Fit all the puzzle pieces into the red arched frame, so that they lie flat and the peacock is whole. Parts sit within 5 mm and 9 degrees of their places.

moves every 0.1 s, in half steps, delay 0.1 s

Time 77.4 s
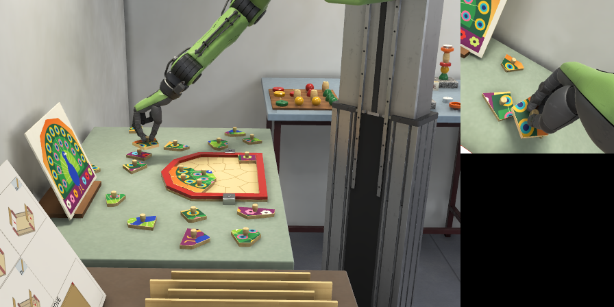C520 R446636661497600497400497507004t515536625i524554626m506556626r490541557e514551707

R602502467492446491500t502508497r499501500
R597502471492454493500
R577508480493466496500
R554516487492478498500
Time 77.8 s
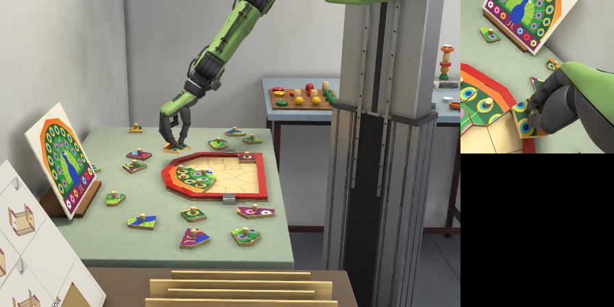C520 R467637654504600493405501470004t516536624i524554626m506555625r489542557e521545714

R530524492
R513528498498496501500
R504524499
R500518500
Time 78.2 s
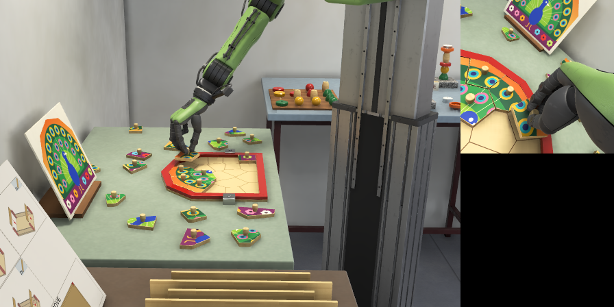C520 R472642652504599490407500462004t516536624i524554626m506555625r489542557e528549714

R500510500
hold
R500500500
hold
R500500500500500500500
R500504500499496502500
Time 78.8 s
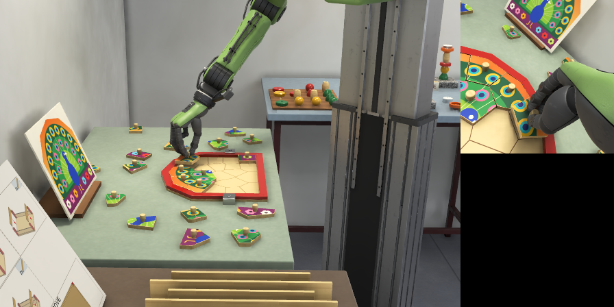C520 R472644652504599490407500463004t516536624i524554626m506555625r489542557e529551712

R499508502499492504500
R500510500497494503500
R500510500
R498510499
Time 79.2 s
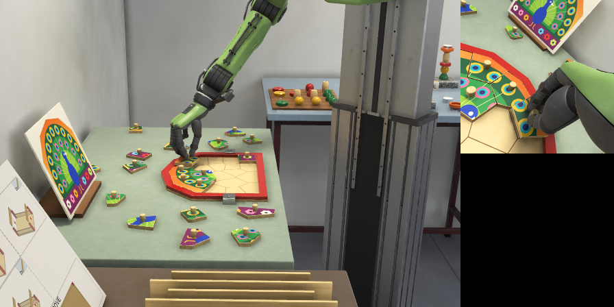C520 R472645652503599489409498459004t516536624i524554626m506555625r489542557e530552712

R497508497501500502500
R495506496
R496506499
R498506499
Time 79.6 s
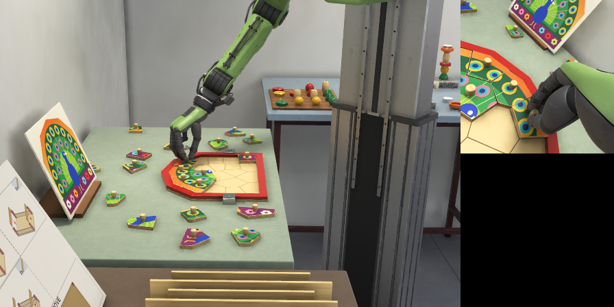C520 R471647652502599489409497459004t516536624i524554626m506555625r489542557e531554710

R500504500
hold
hold
R500502500t500504499i499498499m500498499
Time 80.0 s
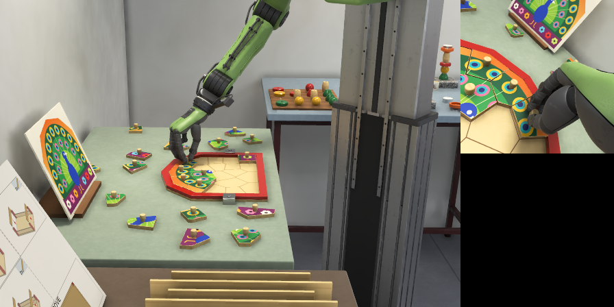C520 R471648652501599489409497459004t516536624i524554626m506555625r489542557e531554710

Rt500499500i500499500m500499500
Rt500498500i500501500m500502500
R500498500t500497500i500503500m500503500
R500490500t500497500i500504500m500504500
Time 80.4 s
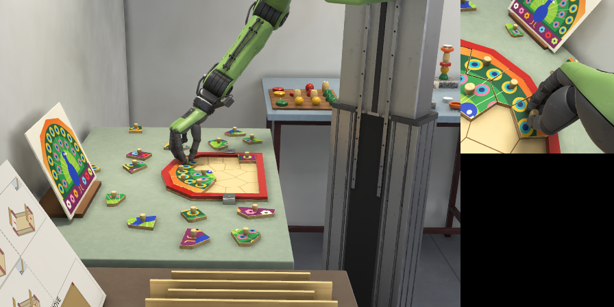C520 R471648652501599489409497459007t516534624i525555626m506556626r489542557e531554709

R498480499t500493500i500511500m500509500r500499502
R498470501501500498500t500488500i500515500m500514500r500499505
R494466505501504496500t500491500r500499505
R481474509506516495500i499507500r501499505
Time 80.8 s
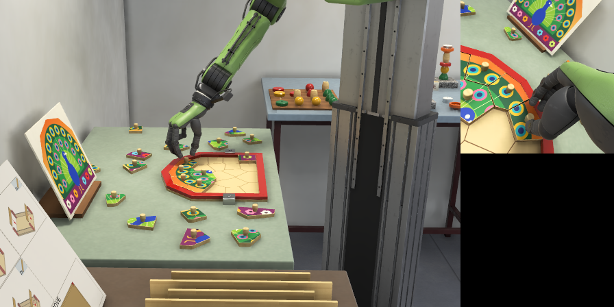C520 R471643652502599489409498460028t515525624i525568626m506568625r489541561e529551712

R468486517510530495500r501499504
R456494522510542495500
R449498528511550497500
R445500529511556499500
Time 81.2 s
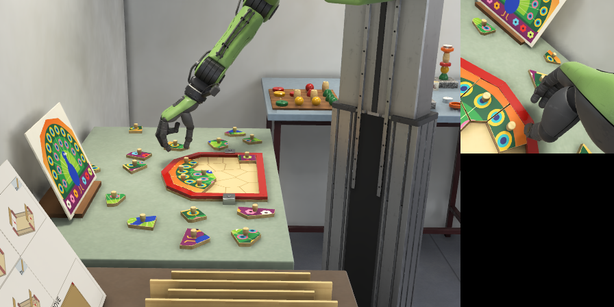C520 R463641657504600495401503483035t515522624i524572626m506572626r490540565e524549712

R445500529511560499500
R445500529510564501500
R445498529510566501500
R448496528510568503500
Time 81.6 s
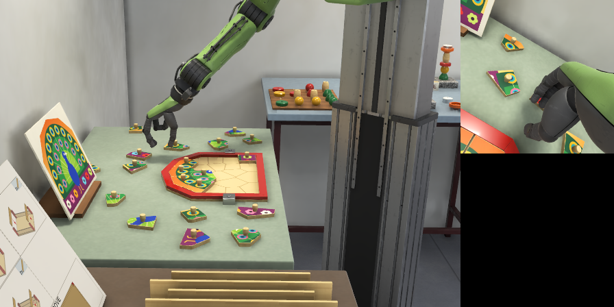C520 R452641664503600500404503529035t515522624i524572626m506572626r490540566e520555705

R449496528510568503500
R452496527510566503500
R457498524510562503500
R464498522508554502500
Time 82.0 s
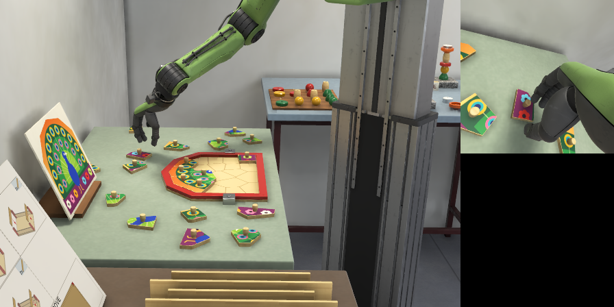C520 R442641669503600505430498572035t515522624i524572626m506572626r490540566e513562693

R471496520506544502500
R479496514504530501500
R489496509502516501500
R496498505502508501500
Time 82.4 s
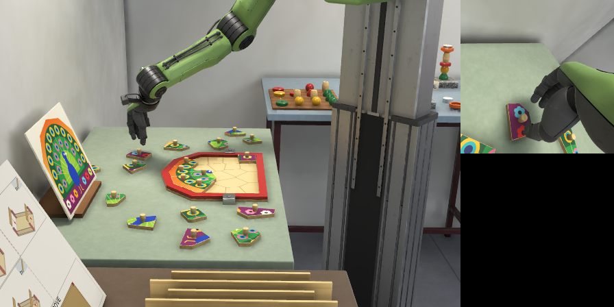C520 R436641672504600508453494588035t515522624i524572626m506572626r490540566e506565682

hold
R500498500
hold
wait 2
R500514500498500499500t500505500i500494500m500494500
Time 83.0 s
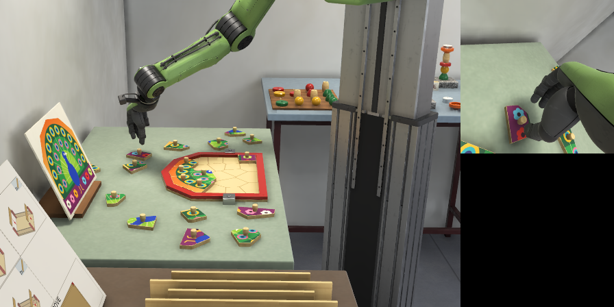C520 R436641673504600509455494589035t515522624i524572626m506572626r490540566e505565681

R499526502496500499500
R501530502496500499500t500505500i500493500m500494500
R502528501496500499500t500504500i500493500m500494500
R500524500496500499500t499504500i500493500m500494500
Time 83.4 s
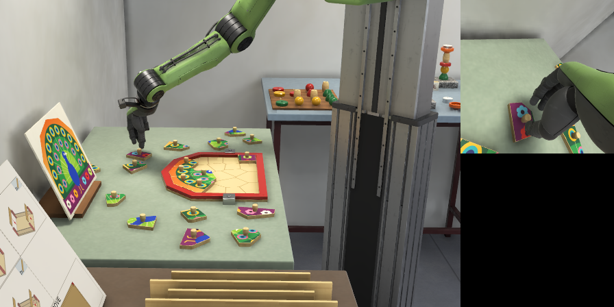C520 R435645673505600507455496589025t516527624i524566626m506566626r490540566e504566679

R500518500t499504500i500493499m500494499
R500510500498500499500t500504500i500493499m500494499
R501504498t500504500i500494500m500495500
Rt500504500i500495500m500496500
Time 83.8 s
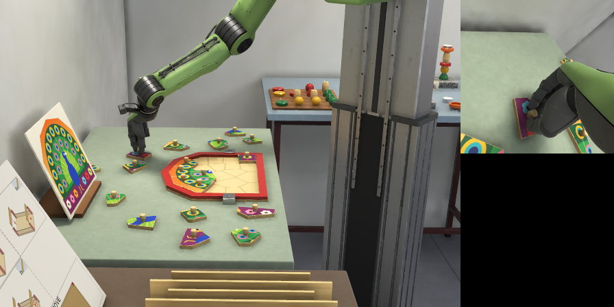C520 R436649673506600504455499589012t515531624i524558625m506559625r490540566e504567677

R500500500t500504500i500495500m500496500
Rt500499500i500499500m500495500
Rt500503499i499498499m500499499
Rt501508497i499497498m500498498r500500499
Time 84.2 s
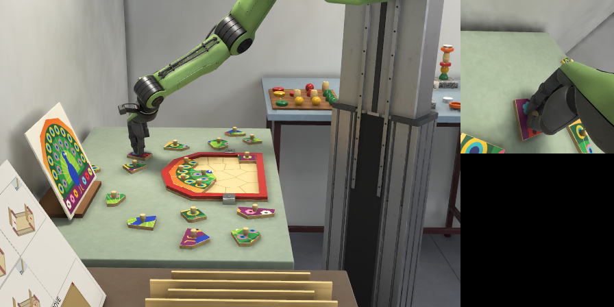C520 R435649673506600504455499590006t515533625i524554626m506555626r490540566e504567677

R500498500t501507498m500500499r500500497
R500488500502500501500
R502476501504500501500m499498499r500500497
R502462499506500502500r500500497
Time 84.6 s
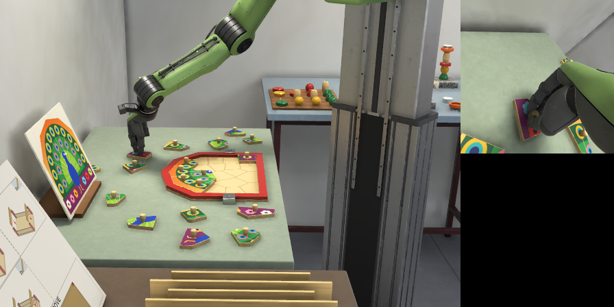C520 R435648673505600505455498589005t515534624i524554625m507556625r490540563e504567677

R503452497508498502500r500501498
R507456496506490502500
R516466495504482499500m500497499r500501499
R532480491504470495500t500506499r500501498
